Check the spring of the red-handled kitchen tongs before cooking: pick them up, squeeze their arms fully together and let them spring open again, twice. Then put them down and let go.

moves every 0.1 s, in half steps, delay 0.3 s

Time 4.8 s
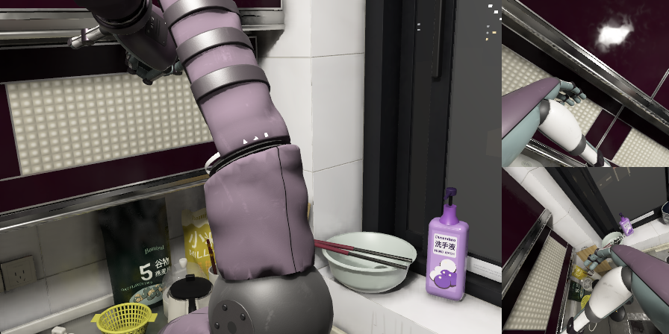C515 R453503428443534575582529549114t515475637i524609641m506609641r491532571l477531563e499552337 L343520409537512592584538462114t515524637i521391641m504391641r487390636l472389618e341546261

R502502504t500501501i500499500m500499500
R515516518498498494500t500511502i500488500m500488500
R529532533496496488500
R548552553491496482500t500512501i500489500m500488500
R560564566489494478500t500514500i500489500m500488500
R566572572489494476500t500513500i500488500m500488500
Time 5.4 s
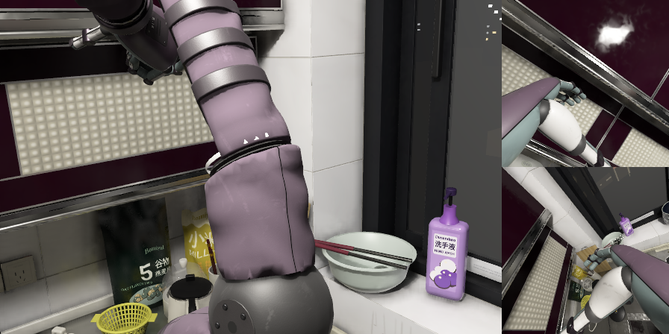C515 R454504429443535574582528550112t515479638i524605641m506606641r491532571l477531563e500553337 L343520409537512592584538462114t515524637i521391641m504391641r487390636l472389618e341546262

R566576576489494474500t500512500i500489500m500488500
R566578574487494474500t500511500i500488500m500488500
R566576576487494474500t500503501i500499500m500499500r500500499
R568576574487494474500t500511500i499496499m500496499r500500497l500501498e521514519
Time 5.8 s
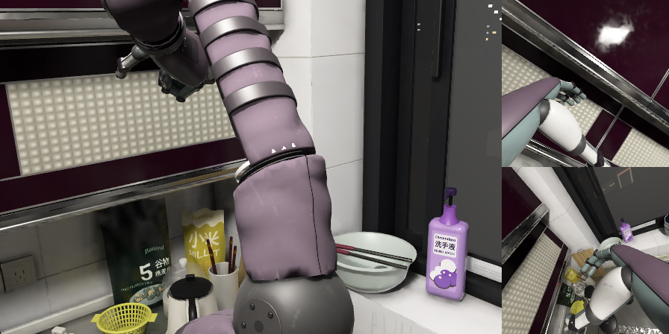C515 R465515440446546570583520551073t515499640i524587641m506587641r491532571l477531563e506557342 L343520409537512592584538462114t515524637i521391641m504391641r487390636l472389618e341546262

R568576574489494474500t499500500i500496500m500497500r501500500l501500500e519514519
R566578574489494472500t500500499i500495500m500495500r500500501e517512521
R566576574489494472500t500498500i500499500m500499500l500500501e517512525
R564576576489494474500t501512499i500494499m500494498r500500498l500501498e517508529
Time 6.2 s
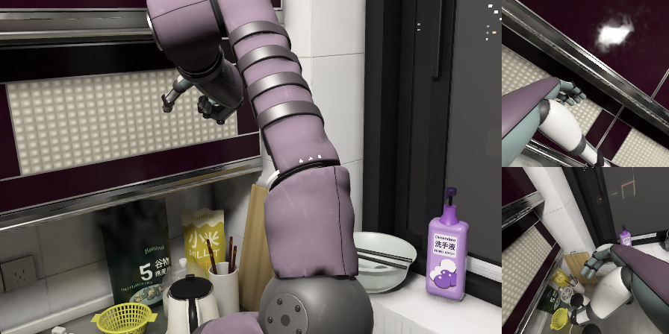C515 R476529452451559564584512554055t515509640i523580640m506580640r491532569l477532562e510560345 L343520410537512592584538462114t515524637i521391641m504391641r487390636l472389618e341546262

R566576574489494474500t500502500i500498500m500498500r500500499l499500500
R566576574489494474500t500508499i500494499m500495499r500500497l500500498
R566578574489494474500t500494500i500503500m500503501r500500502l500500501
R564578574489494474500t500495500r500500502l500500501
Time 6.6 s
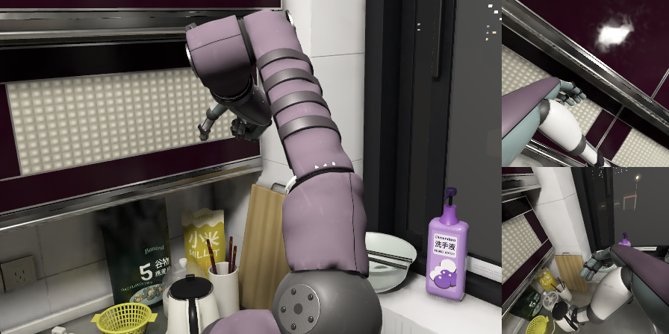C515 R488543465458570558582502557045t515514639i523574640m506574639r491532569l478532561e513562350 L343520410537512592584538462114t515524637i521391641m504391641r487390636l472389618e341546262

R564578574489494474500i500504501
R564576574489494472500
R566576574489494472500
R564576574489494474500
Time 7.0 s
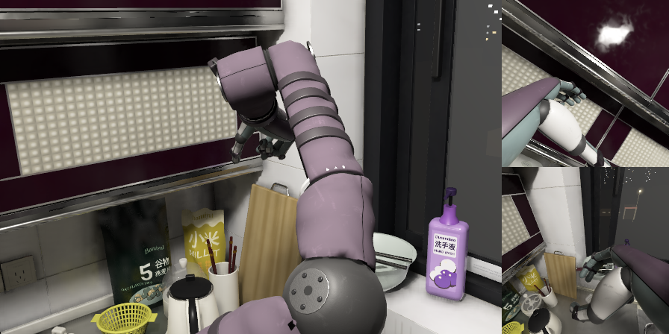C515 R500556477467579552580494560051t515509639i523575640m506575640r491532570l478532562e515563357 L343520410537512592584538462114t515524637i521391641m504391641r487390636l472389618e341546262

R564578574489494474500
R564578574489494474500
R564578574489494472500
R566576574491494472500
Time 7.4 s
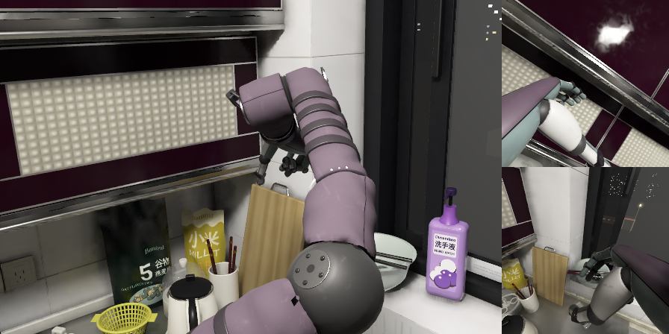C515 R512570489477587545576487564052t515508639i523576641m506576640r491532570l478532563e517563365 L343520410537512592584538462114t515524637i521391641m504391641r487390636l472389618e341546262

R564576574491494474500
R564576574491494474500
R564578574489494474500
R564578574489494472500
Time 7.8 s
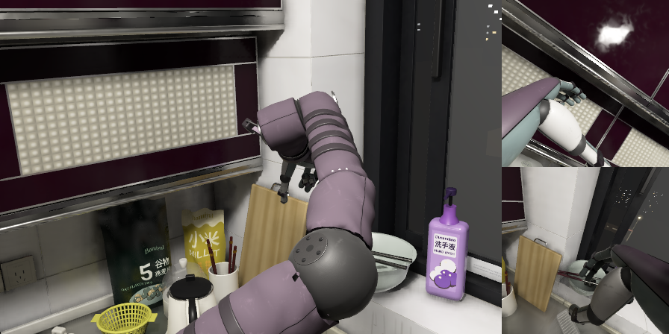C515 R523584501489592538570480568052t515508639i523576641m506576640r491532570l478532563e518564376 L343520410537512592584538462114t515524637i521391641m504391641r487390636l472389618e341546262

R564578574491494472500
R564578572491494474500
R564578572491494474500
R564578572491494476500
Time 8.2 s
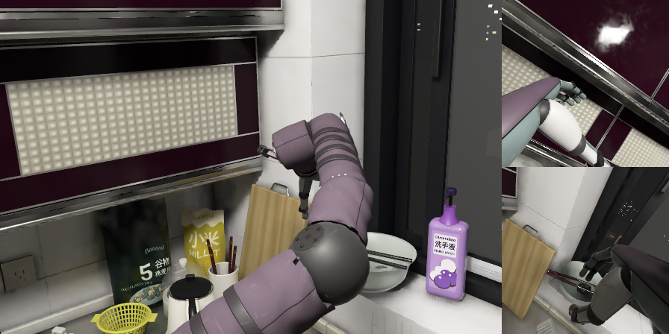C515 R534596512500595532565476572052t515508639i523576641m506576640r491532570l478532563e518567385 L343520410537512592584538462114t515524637i521391641m504391641r487390636l472389618e341546262

R562576572493496478500
R556566562496498486500
R544552551
R527532529
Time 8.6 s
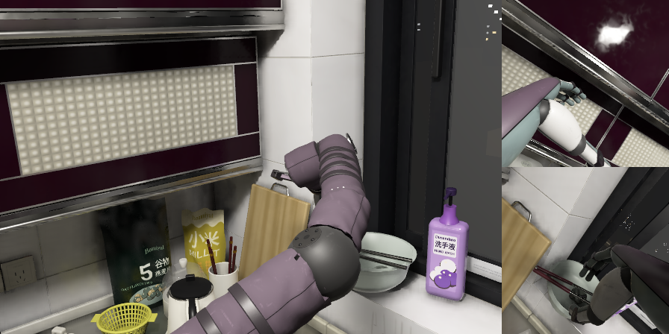C515 R547611526514596526557471577052t515508639i523576641m506576640r491532570l478532563e519577402 L343520410537512592584538462114t515524637i521391641m504391641r487390636l472389618e341546262

R512514514
hold
R500498500
hold
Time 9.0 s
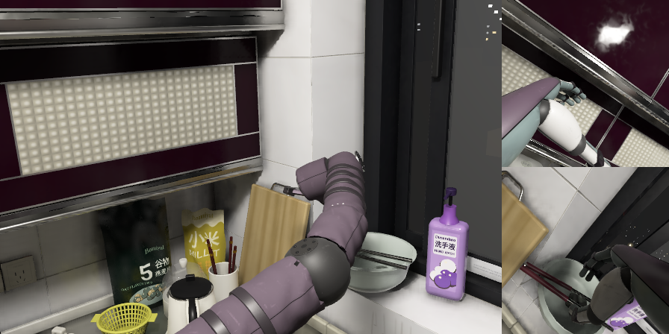C515 R554620534518595524556470578052t515508639i523576641m506576640r491532570l478532563e518583409 L343520410537512592584538462114t515524637i521391641m504391641r487390636l472389618e341546261

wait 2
R502496500502502498500
R508496502504504496500
R514496506508506494500
R522494509512510492500
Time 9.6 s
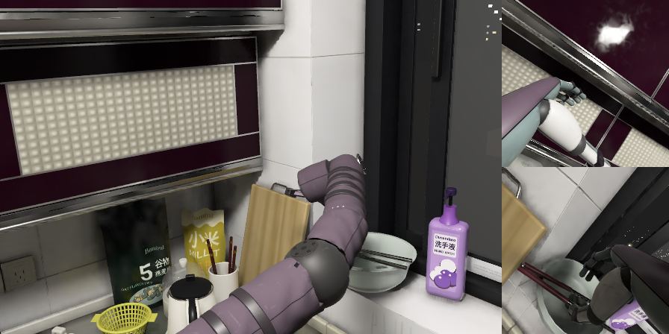C515 R555620534518595525556469577052t515508639i523576641m506576640r491532570l478532563e518583410 L343520410537512592584538462114t515524637i521391641m504391641r487390636l472389618e341546261

R530492513516512490500
R535488517520514487500
R539482521523514483500
R541478523527512481500
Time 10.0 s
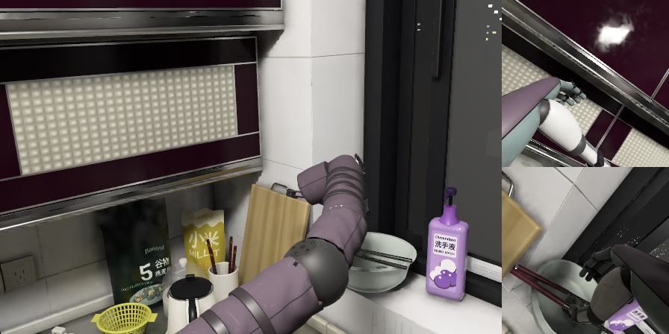C515 R558620535523593528557464573052t515508639i523576641m506576640r491532570l478532563e518583410 L343520410537512592584538462114t515524637i521391641m504391641r487390636l472389618e341546262

R541472527531508479500
R537468529535504479500e490490508
R531464531535498479500e486486510
R523462531535492481500e486484510
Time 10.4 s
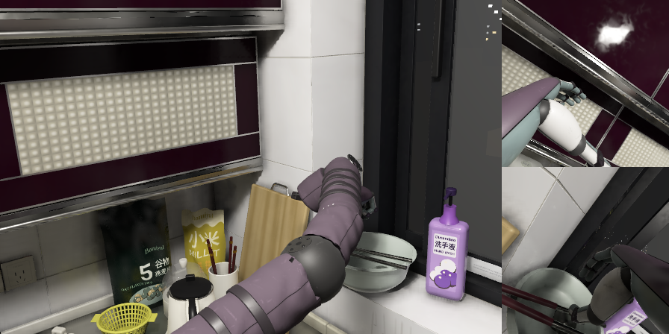C515 R565617540533586538559449563052t515508639i523576641m506576640r491532570l478532563e517582411 L343520410537512592584538462114t515524637i521391641m504391641r487390636l472389618e341546261

R513460532533486483500e486484510
R503462530530478485500e488486510
R493468528526472487500e488486510
R487476524518468491500e486486510
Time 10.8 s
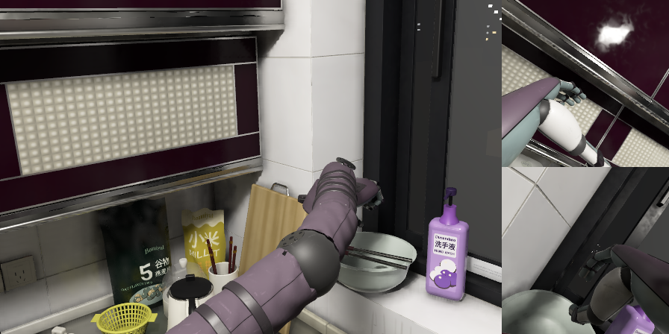C515 R571610546541572555551431552052t515508639i523576641m506576640r491532570l478532563e514580413 L343520410537512592584538462114t515524637i521391641m504391641r487390636l472389618e341546262

R479486523512466496500e486486510
R475494517504466500500e486486510
R474506509496466504500e488488508
R478516499486470506500e488488506
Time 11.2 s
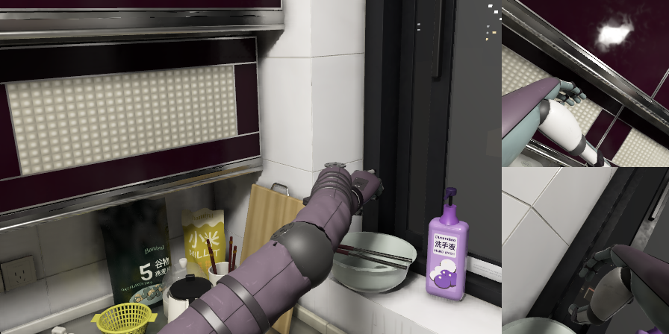C515 R571606551537562569540422548052t515508639i523576641m506576640r491532570l478532563e513578414 L343520410537512592584538462114t515524637i521391641m504391641r487390636l472389618e341546262

R482522491480474509500e488488506
R487526482474480511500e488486506
R493530476470484513500e488486506
R499530472468492513500e488486506
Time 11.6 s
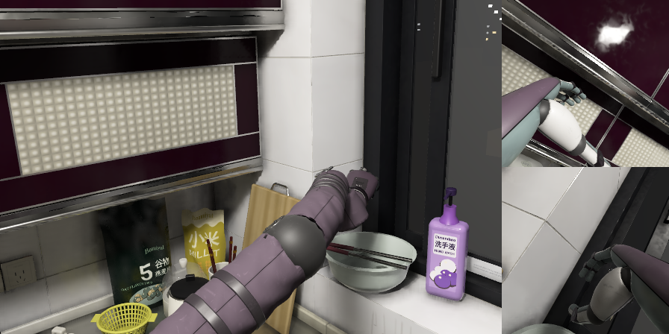C515 R565607554521564574530424558052t515508639i523576641m506576640r491532570l478532563e510575416 L343520410537512592584538462114t515524637i521391641m504391641r487390636l472389618e341546262

R509528468468498511500e490488504
R515528464468504511500e490490504 L498500498
R517522463470506509500e490490504
R519516465474510507500e490490504
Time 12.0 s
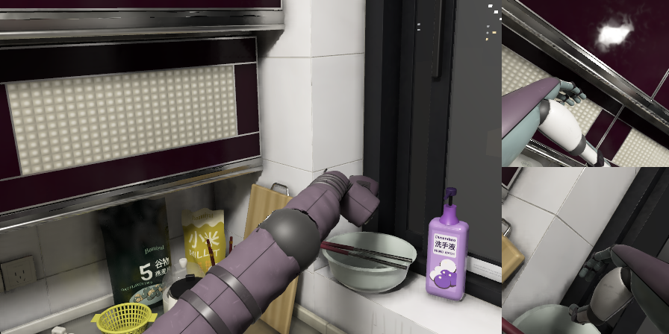C515 R564613550510577563529437572052t515508639i523576641m506576640r491532570l478532563e508573417 L343520410537512592584538462114t515524637i521391641m504391641r487390636l472389618e341546262

R519512467478510505500e492490502
R519510469480512505500e494492502
R515506476484510502500e494494502
R511504482488508502500e494498502
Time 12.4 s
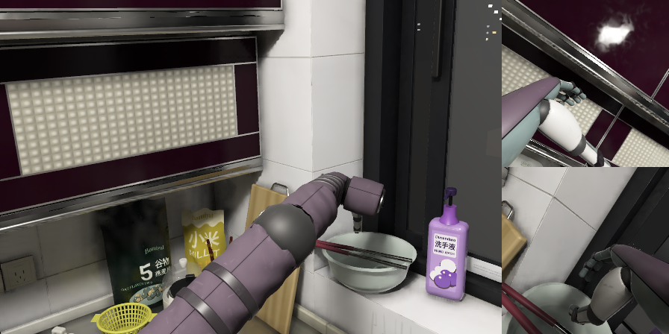C515 R567618543507587549534451580052t515508639i523576641m506576640r491532570l478532563e507571417 L343520410537512592584538462114t515524637i521391641m504391641r487390636l472389618e341546262

R506500488e496498502
R504498492e498500500
hold
hold
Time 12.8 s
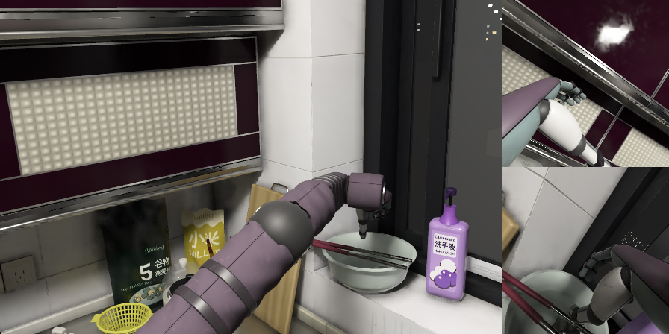C515 R570619539508591541540459582052t515508639i523576641m506576640r491532570l478532563e506570417 L343520410537512592584538461114t515524637i521391641m504391641r487390636l472389618e341546262

hold
hold
hold
hold
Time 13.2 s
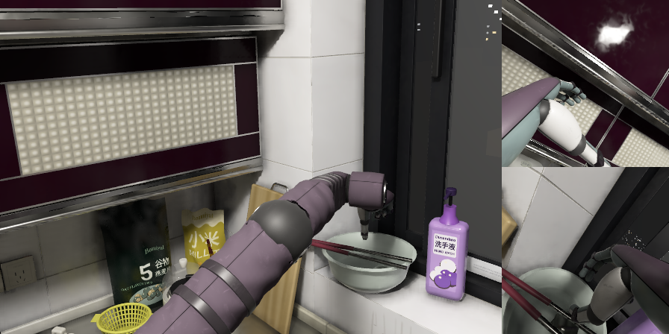C515 R570619539508591541540460582052t515508639i523576641m506576640r491532570l478532563e506570417 L343520410537512592584538462114t515524637i521391641m504391641r487390636l472389618e341546262

R496496498
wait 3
R484502500490506502500e488496510
R470508503480510505500e481494521
R456512507472514507500e473498533
R452518509468516509500e475510539
